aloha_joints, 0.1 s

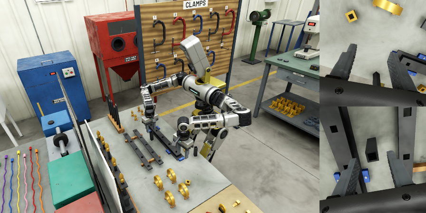R joints 75 27 -78 98 -103 97 -24, 436 -77 99, 0 0 -100, 100 7 0, 45. L joints 122 58 -123 100 -74 82 44, 444 310 185, 0 0 -100, 13 -99 0, 50. Torso joints 389. Base. Camera 955 956 1019, -43 -73 -53, -85 53 -4
[2.136, 1.007, -2.149, 1.748, -1.298, 1.436, 0.769, 0.46, 1.309, 0.465, -1.356, 1.715, -1.791, 1.695, -0.425, 0.41, 0.389, 0.000, 0.000, 0.000]

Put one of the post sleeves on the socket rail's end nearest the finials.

[2.137, 1.008, -2.149, 1.749, -1.298, 1.436, 0.769, 0.46, 1.262, 0.468, -1.386, 1.707, -1.841, 1.645, -0.410, 0.41, 0.389, 0.000, 0.000, 0.000]
